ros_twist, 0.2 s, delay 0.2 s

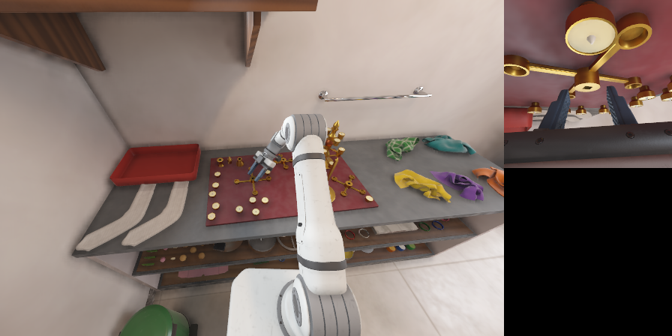R 597 160 50, -44 56 -71, -79 -61 0, 48. Base. Camera 5 152 691, 71 2 -70, 3 -100 0

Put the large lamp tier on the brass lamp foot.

twist: {linear: {x: -0.002, y: -0.002, z: -0.008}, angular: {x: 0.00, y: 0.00, z: 0.00}}
gripper: {position: 0.048}
cmd_vel: {linear: {x: 0.000, y: 0.000}, angular: {z: 0.00}}
